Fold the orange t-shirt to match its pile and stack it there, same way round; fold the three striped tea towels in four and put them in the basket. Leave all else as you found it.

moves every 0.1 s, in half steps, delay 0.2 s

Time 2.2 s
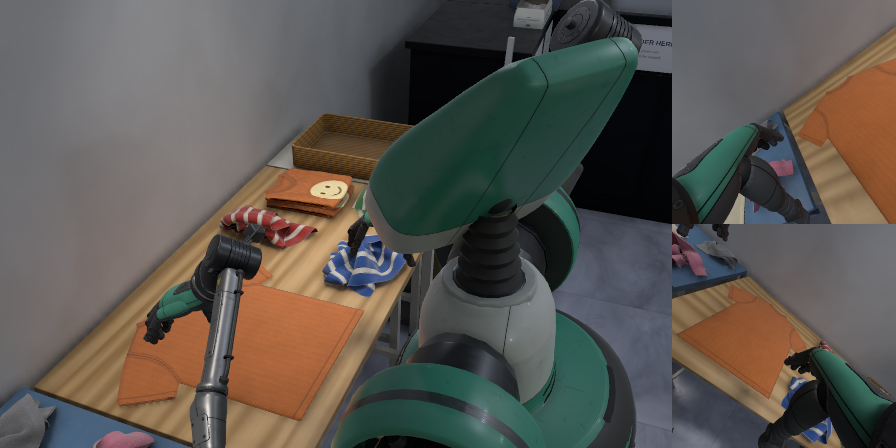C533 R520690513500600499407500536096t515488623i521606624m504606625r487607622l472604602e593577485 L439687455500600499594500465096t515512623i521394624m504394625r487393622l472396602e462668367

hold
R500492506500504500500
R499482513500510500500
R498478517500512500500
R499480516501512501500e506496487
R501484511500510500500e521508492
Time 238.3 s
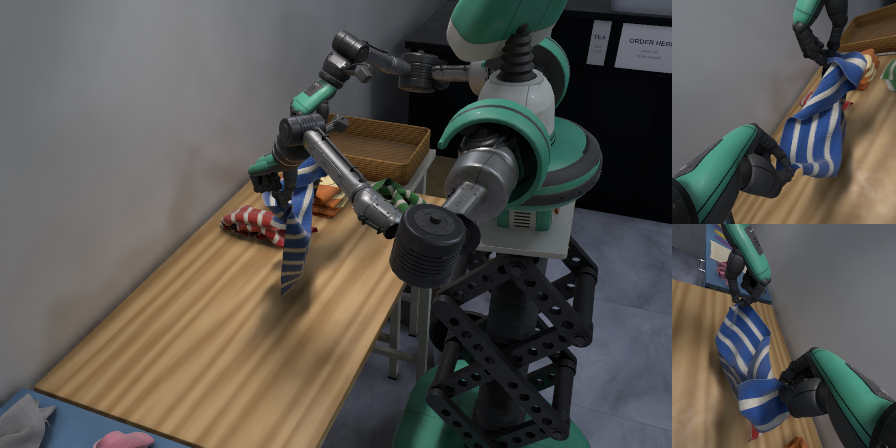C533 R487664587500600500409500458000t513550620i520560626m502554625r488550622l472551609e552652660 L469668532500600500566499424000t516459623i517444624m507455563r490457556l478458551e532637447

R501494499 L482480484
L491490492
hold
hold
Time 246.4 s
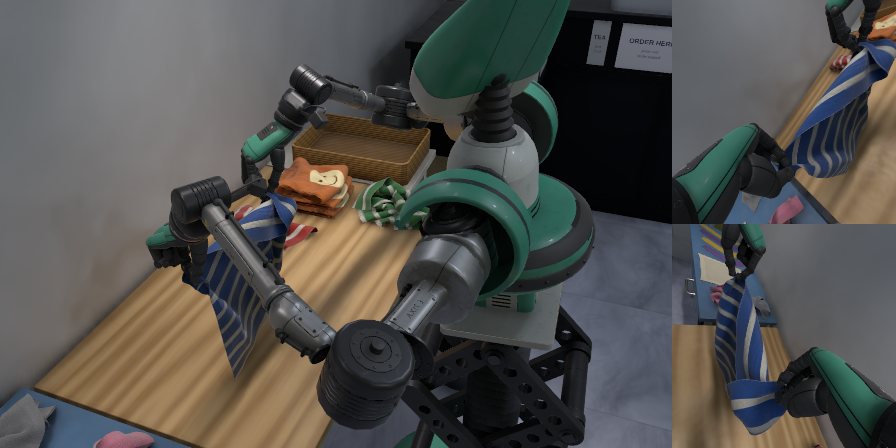C533 R466662532500600500406500467000t515542624i522556626m504553625r488548622l472550609e533652603 L440662465501600499566499424000t516459623i517444624m507455563r490457556l478458551e507637384

R505500512500502500500
R506500511500502500500
R505500510500504500500
R505498510
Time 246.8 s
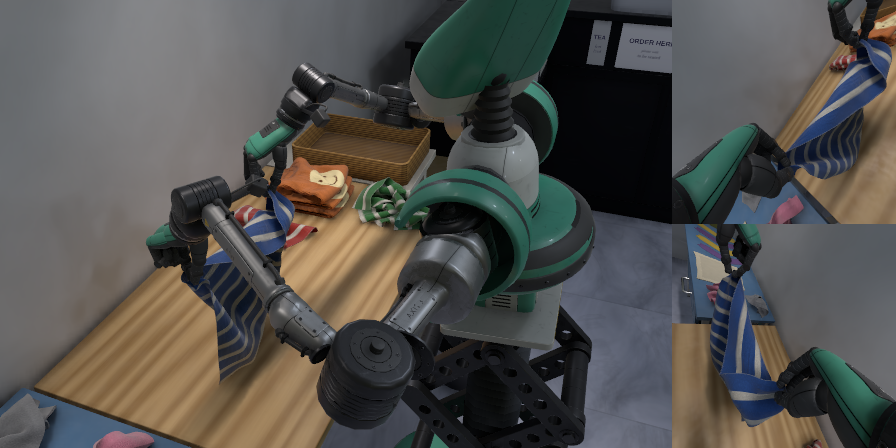C533 R467662534500600500405500469000t515542624i522556626m504553625r488548622l472550609e535652604 L440662465501600499566499424000t516459623i517444624m507455563r490457556l478458551e507637384

R505498510500502500500
R503500511500502500500
R503500511500504500500
R506498511
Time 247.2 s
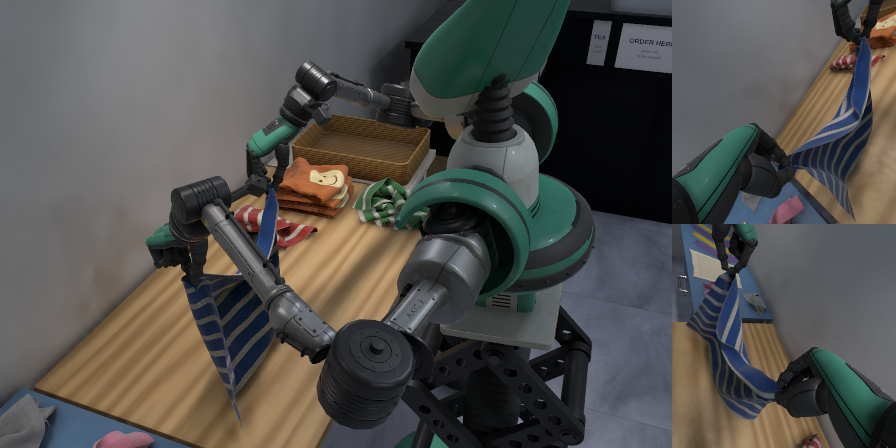C533 R468662537500600500404500471000t515542624i522556626m504553625r488548622l472550609e536652606 L440662465500600499566499425000t516459623i517444624m507455563r490457556l478458551e507637384

R506498511500504500500
R506500511
R505500510500502500500
R503500511500502500500
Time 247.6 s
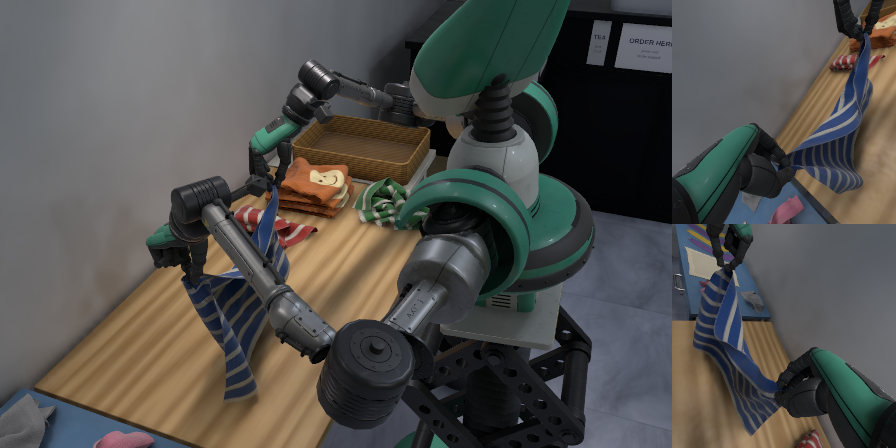C533 R469662539500600500404500473000t515542624i522556626m504553625r488548622l472550609e538652607 L440662465501600499566499425000t516459623i517444624m507455563r490457556l478458551e507637384

R503500511
R505500510500502500500
R503498508500504500500
R503498505
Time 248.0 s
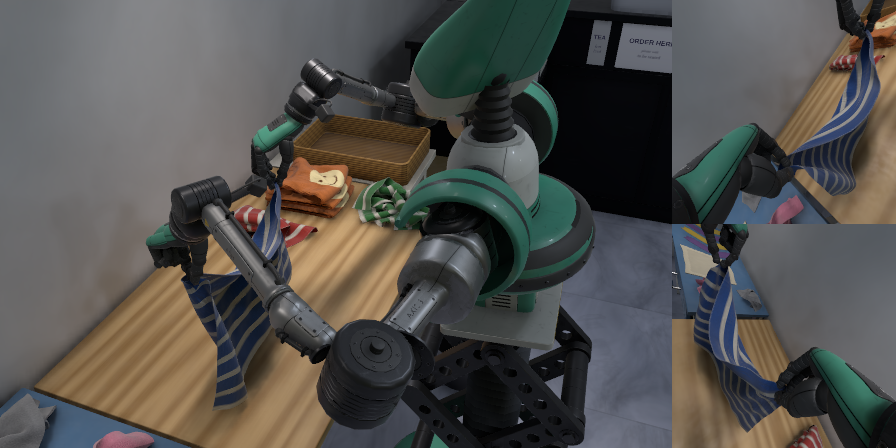C533 R470662541500600500403500475000t515542624i522556626m504553625r488548622l472550609e540652608 L440662465501600499566499425000t516459623i517444624m507455563r490457556l478458551e507637384

hold
hold
R500500500
hold
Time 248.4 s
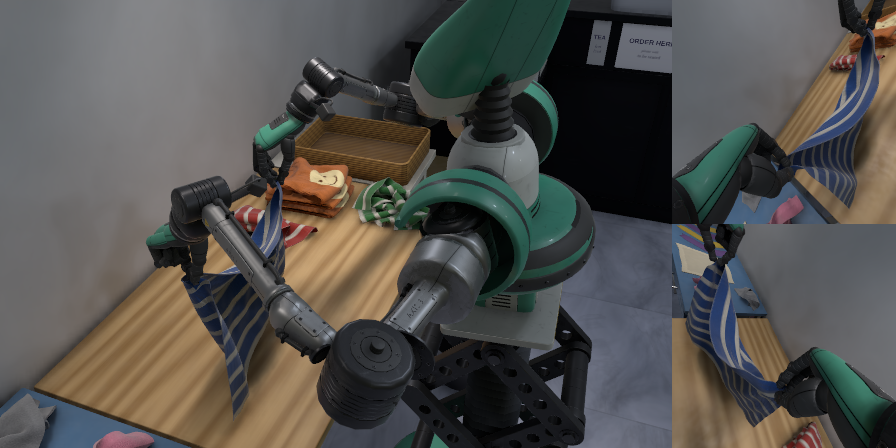C533 R470662542500600500403500476000t515542624i522556626m504553625r488548622l472550609e540652609 L440662465500600499566499425000t516459623i517444624m507455563r490457556l478458551e507637384

hold
hold
hold
hold
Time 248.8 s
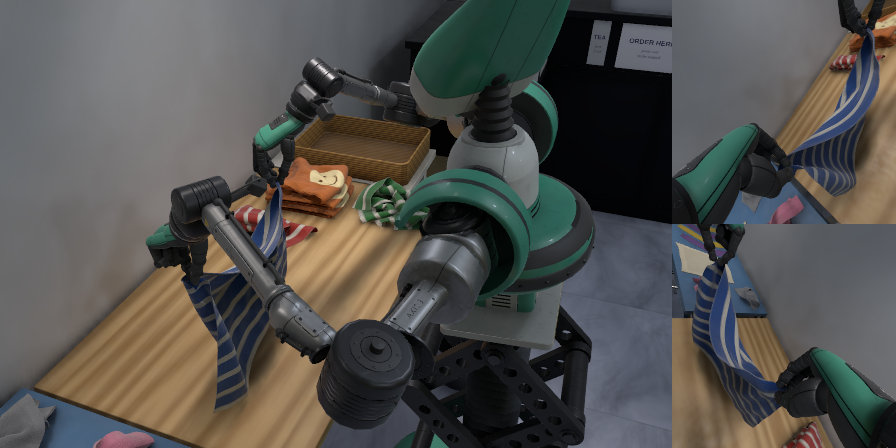C533 R470662542500600500403500476000t515542624i522556626m504553625r488548622l472550609e540652609 L440662465500600499566499425000t516459623i517444624m507455563r490457556l478458551e507637384

hold
hold
hold
hold
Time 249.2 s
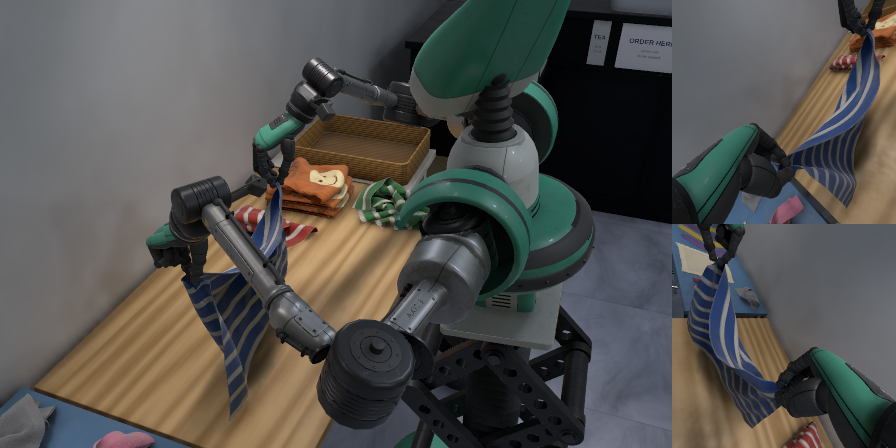C533 R470662542500600500403500476000t515542624i522556626m504553625r488548622l472550609e540652609 L440662465500600499566499425000t516459623i517444624m507455563r490457556l478458551e507637384

hold
hold
hold
hold
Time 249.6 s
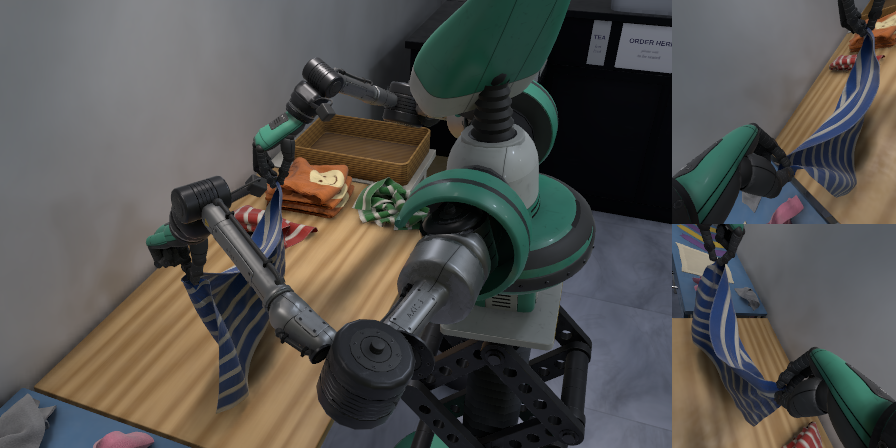C533 R470662542500600500403500476000t515542624i522556626m504553625r488548622l472550609e540652609 L440662465500600499566499425000t516459623i517444624m507455563r490457556l478458551e507637384

hold
hold
hold
hold
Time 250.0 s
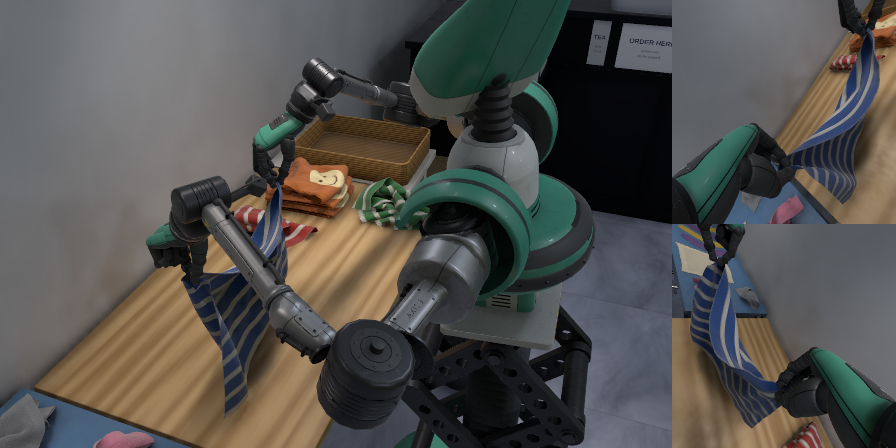C533 R470662542500600500403500476000t515542624i522556626m504553625r488548622l472550609e540652609 L440662465500600499566499425000t516459623i517444624m507455563r490457556l478458551e507637384

hold
hold
hold
hold
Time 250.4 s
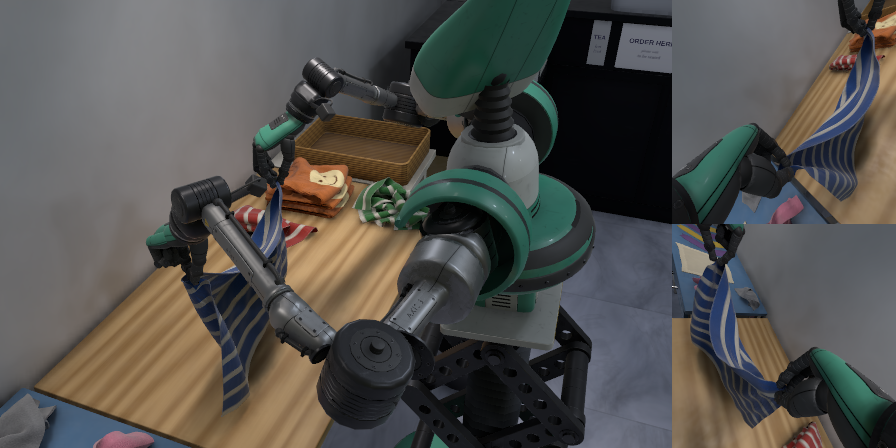C533 R470662542500600500403500476000t515542624i522556626m504553625r488548622l472550609e540652609 L440662465500600499566499425000t516459623i517444624m507455563r490457556l478458551e507637384

hold
hold
hold
hold
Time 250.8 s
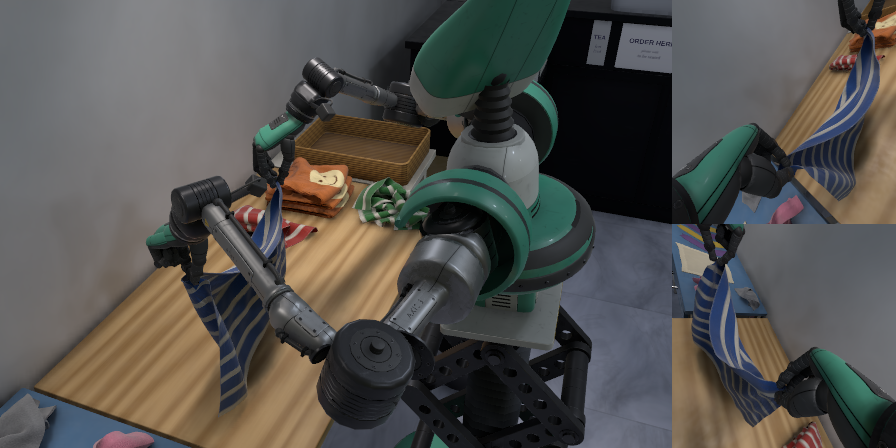C533 R470662542500600500403500476000t515542624i522556626m504553625r488548622l472550609e540652609 L440662465500600499566499425000t516459623i517444624m507455563r490457556l478458551e507637384

hold
hold
hold
hold
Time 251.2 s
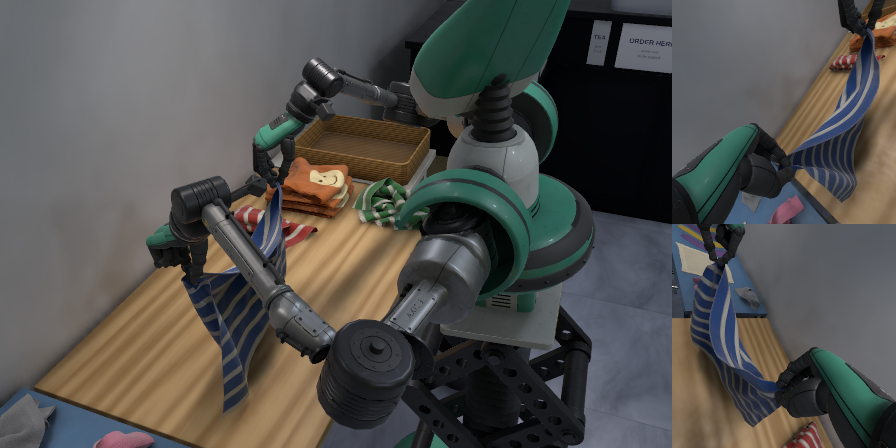C533 R470662542500600500403500476000t515542624i522556626m504553625r488548622l472550609e540652609 L440662465500600499566499425000t516459623i517444624m507455563r490457556l478458551e507637384

hold
R497500503500502500500t501506498i499494499m500498500 L497500503500506500500
R495500509500506500500t502517493i499489496m501495498 L493498505500512500500
R491500513500510500500t504529485i498482492m501492496 L489498506500516500500
R490498518500512500500t505535481i498479490m501491495r500499500l501499500 L486498506500522500500
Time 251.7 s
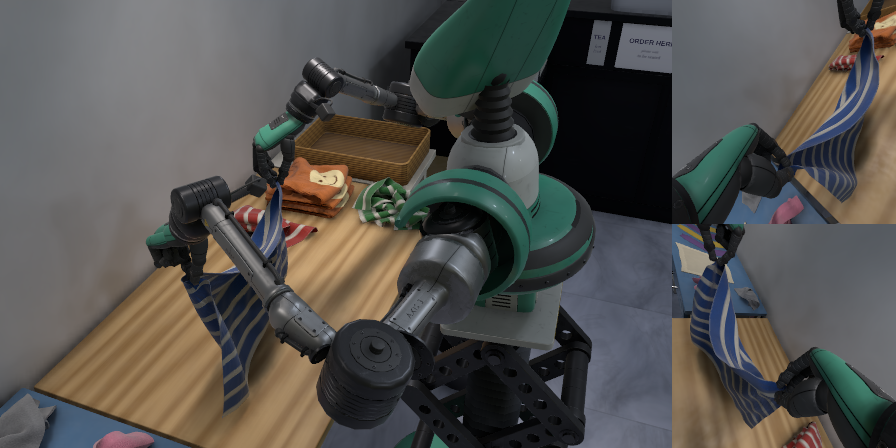C533 R470662542500600500403500477000t515542624i521555626m504552625r488548622l472550609e540652609 L440662465500600499563499423000t516459623i517444624m507455563r490457556l478458551e506637385

R488498519501514499500 L485500508500524500500
R487498518501514499500 L482500508501524501500
R488500516501514501500 L484498509501524501500
R488500519501514501500 L485498508500524500500
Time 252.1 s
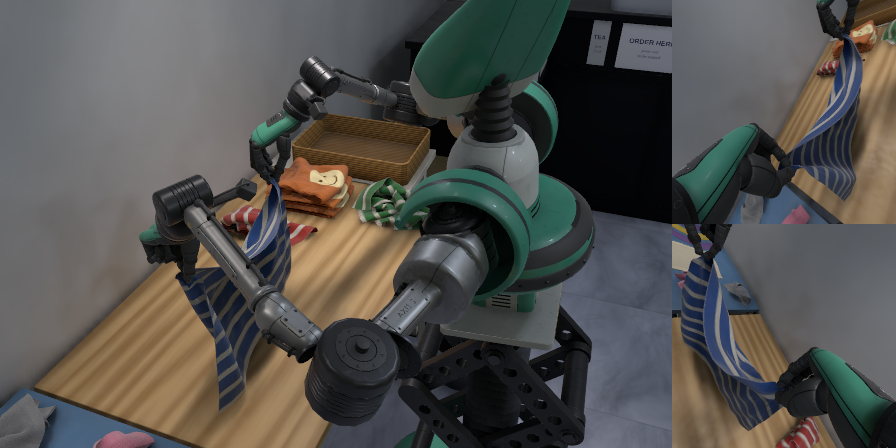C533 R467662546500600500401500486000t515544624i522555626m504551625r488547622l473550609e540652609 L437662467500600499550499414000t516459623i517444624m507455563r490457556l478458551e501639388

R488498519500514500500 L485498508500524500500
R487498518500514500500 L485498508500524500500
R487498518500514500500 L485498508500524500500
R488500516500514500500 L484500509500524500500
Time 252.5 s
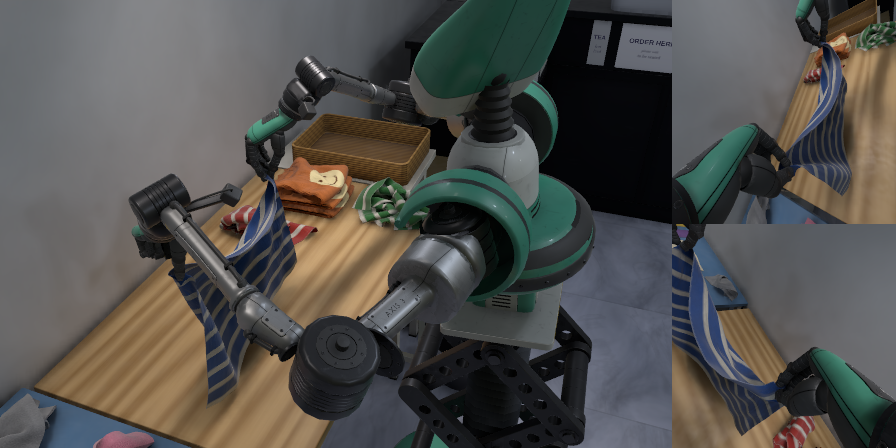C533 R464662550500600500400500497000t516544624i522555626m504551624r488547622l473549609e539651608 L433662468500600500534500406000t516459623i517444624m507455563r490457556l478458551e496641392

R490500518501514501500 L484500509500524500500
R490500518501514501500 L485498508500524500500
R490498518500514500500 L486498506500522500500
R491498513500512500500 L488498505501520501500
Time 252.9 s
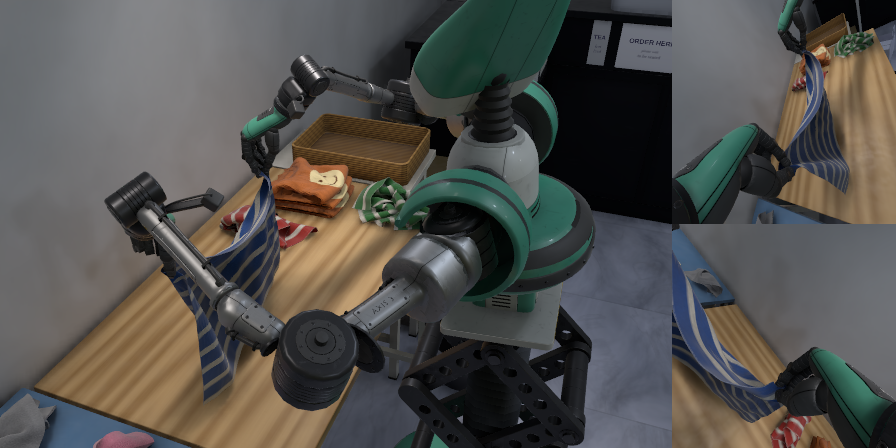C533 R462662554500600501400500507000t516544624i522555626m504551624r488547622l473549609e539651608 L430662470500600500516500401000t516459623i517444624m507455563r490457556l478458551e490642398

R493500510500508500500 L490498505501514501500
R495500506500504500500 L495498503499510501500
hold
R500498503500502500500
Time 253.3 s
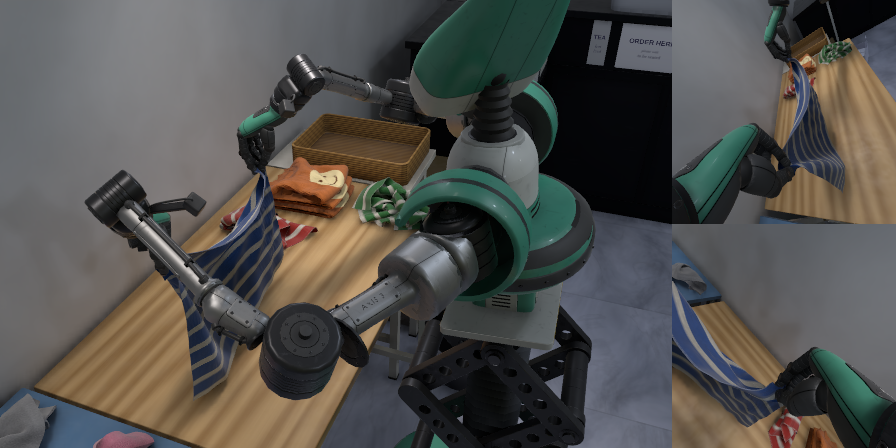C533 R460662556500600500401500515000t516544624i522555626m504551624r488547622l473549609e538650608 L427662471500600501503501400000t516459623i517444624m507455563r490457556l478458551e487643401

R501500501 L500500500
hold
hold
R500498500
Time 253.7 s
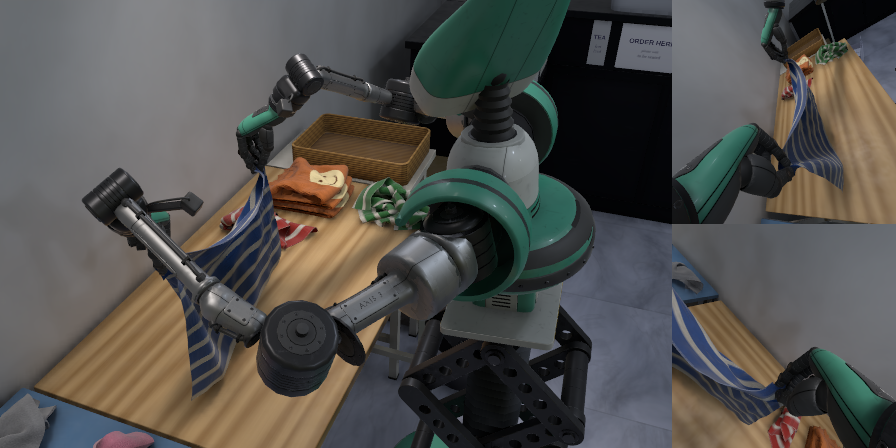C533 R459662557500600500401500516000t516544624i522555626m504551624r488547622l473549609e538650608 L427662471500600500502500400000t516459623i517444624m507455563r490457556l478458551e487643402

hold
hold
hold
hold
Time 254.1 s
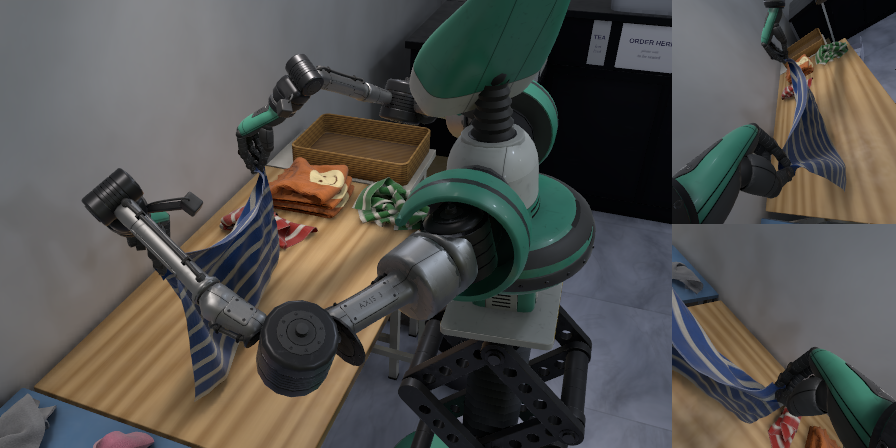C533 R459662557500600500401500516000t516544624i522555626m504551624r488547622l473549609e538650608 L427662471500600500502500400000t516459623i517444624m507455563r490457556l478458551e487643402

hold
hold
hold
hold
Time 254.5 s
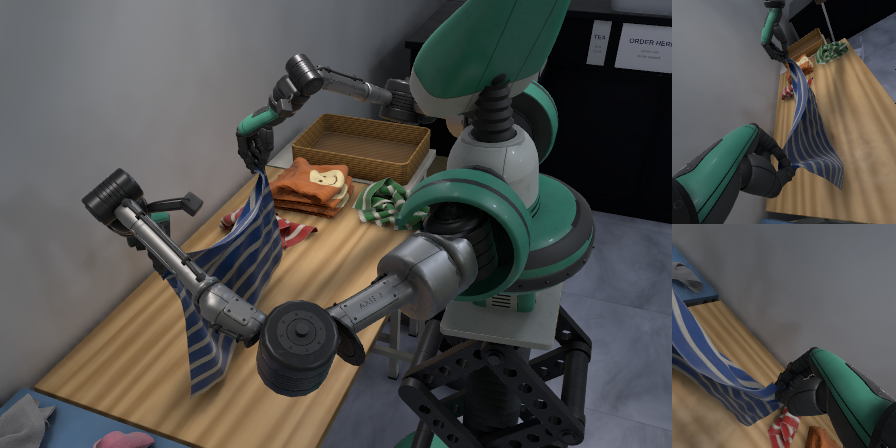C533 R459662557500600500401500516000t516544624i522555626m504551624r488547622l473549609e538650608 L427662471500600500502500400000t516459623i517444624m507455563r490457556l478458551e487643402

hold
hold
hold
hold
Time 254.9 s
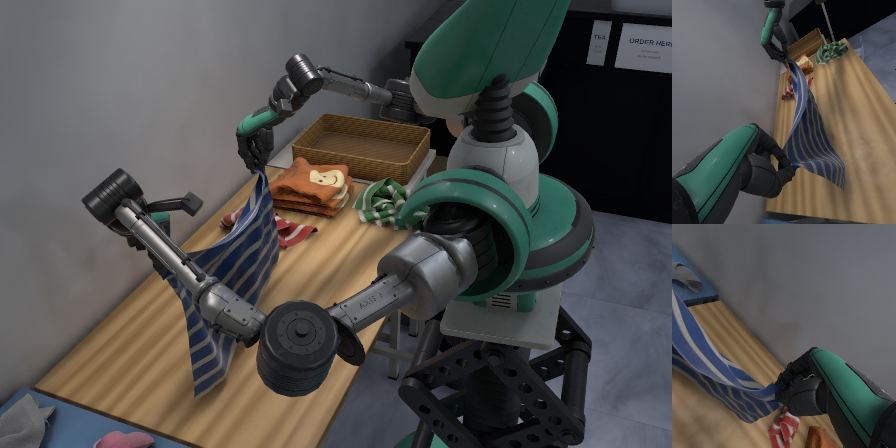C533 R459662557500600500401500516000t516544624i522555626m504551624r488547622l473549609e538650608 L427662471500600500502500400000t516459623i517444624m507455563r490457556l478458551e487643402

R493500507 L490500505
R482500517500502500500 L479500508
R469502526500506500500e496490499 L465500515
R461502532500508500500 L456502519
R458500535500506500500 L452502521
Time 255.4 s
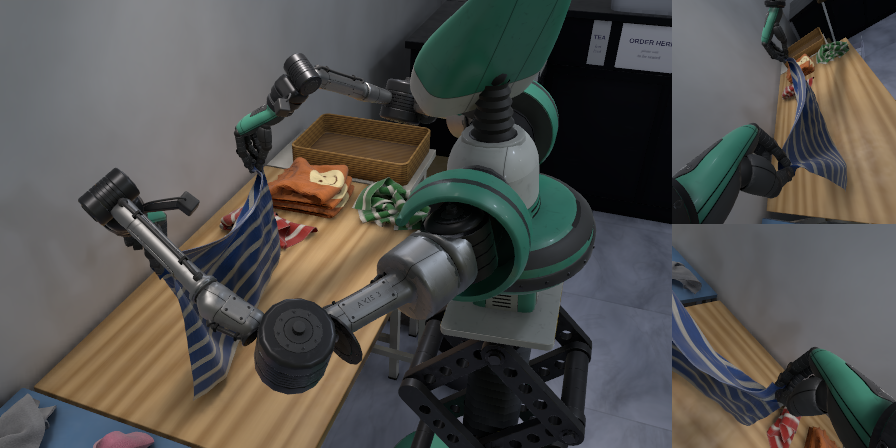C533 R457662559500600500401500517000t516544624i522555626m504551624r488547622l473549609e538649607 L424662472500600500502500400000t516459623i517444624m507455563r490457556l478458551e484643405

R461502535500506500500 L451504518500500500500
R461506532 L451506518e474488547
R459510531 L453510520
R460516526501502501500 L457514518
